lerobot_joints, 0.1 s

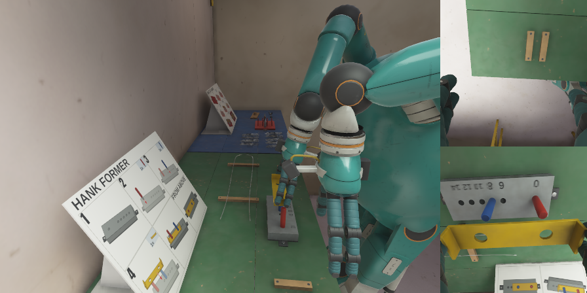R joints 157 -14 -128 80 -23 37 168, 343 206 127, 26 0 -97, 0 100 -1, 126, tips 0 -83 141, 12 82 141, -12 81 142. L joints 73 123 -75 117 -71 75 -79, 284 509 203, -1 0 -100, 0 -100 0, 126, tips 0 75 145, 12 -74 147, -12 -74 147. Torso joints 477. Base. Camera 404 908 494, 14 -93 -33, -99 -14 -3
{"right_j1.pos": 156.6, "right_j2.pos": -13.9, "right_j3.pos": -127.7, "right_j4.pos": 80.5, "right_j5.pos": -23.5, "right_j6.pos": 36.5, "right_j7.pos": 167.5, "right_grip.pos": 100, "right_thumb_x.pos": 0.0, "right_thumb_y.pos": -83.0, "right_thumb_z.pos": 140.7, "right_index_x.pos": 11.5, "right_index_y.pos": 82.2, "right_index_z.pos": 141.3, "right_middle_x.pos": -11.5, "right_middle_y.pos": 81.4, "right_middle_z.pos": 142.0, "left_j1.pos": 72.8, "left_j2.pos": 123.1, "left_j3.pos": -74.6, "left_j4.pos": 117.3, "left_j5.pos": -71.4, "left_j6.pos": 74.6, "left_j7.pos": -79.1, "left_grip.pos": 100, "left_thumb_x.pos": 0.0, "left_thumb_y.pos": 75.1, "left_thumb_z.pos": 145.4, "left_index_x.pos": 11.5, "left_index_y.pos": -74.0, "left_index_z.pos": 146.6, "left_middle_x.pos": -11.5, "left_middle_y.pos": -74.0, "left_middle_z.pos": 146.5, "t1.pos": 477.4, "forward.pos": 0.0, "left.pos": 0.0, "turn_left.pos": 0.0}

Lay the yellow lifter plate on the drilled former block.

{"right_j1.pos": 157.0, "right_j2.pos": -15.8, "right_j3.pos": -127.7, "right_j4.pos": 80.7, "right_j5.pos": -23.0, "right_j6.pos": 35.2, "right_j7.pos": 169.1, "right_grip.pos": 100, "right_thumb_x.pos": 0.0, "right_thumb_y.pos": -69.5, "right_thumb_z.pos": 146.6, "right_index_x.pos": 11.5, "right_index_y.pos": 72.1, "right_index_z.pos": 145.5, "right_middle_x.pos": -11.5, "right_middle_y.pos": 72.1, "right_middle_z.pos": 146.1, "left_j1.pos": 72.8, "left_j2.pos": 123.1, "left_j3.pos": -74.5, "left_j4.pos": 117.3, "left_j5.pos": -71.4, "left_j6.pos": 74.6, "left_j7.pos": -79.0, "left_grip.pos": 100, "left_thumb_x.pos": 0.0, "left_thumb_y.pos": 75.1, "left_thumb_z.pos": 145.4, "left_index_x.pos": 11.5, "left_index_y.pos": -74.0, "left_index_z.pos": 146.6, "left_middle_x.pos": -11.5, "left_middle_y.pos": -74.0, "left_middle_z.pos": 146.5, "t1.pos": 477.4, "forward.pos": 0.1, "left.pos": 0.0, "turn_left.pos": 0.0}
